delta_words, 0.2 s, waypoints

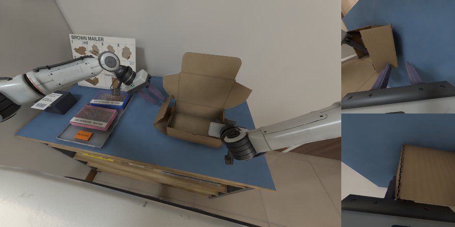R 237 452 323, 21 64 74, -96 1 26, 14. L -59 392 413, 59 80 9, -80 56 22, 52. Base. Head 12 50. Camera 480, 0 77 64, 100 0 0

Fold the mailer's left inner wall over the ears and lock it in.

R down 5 away 2 tipaway 1 close 1 L right 3 down 3 ccw 1 tipright 3 open 7
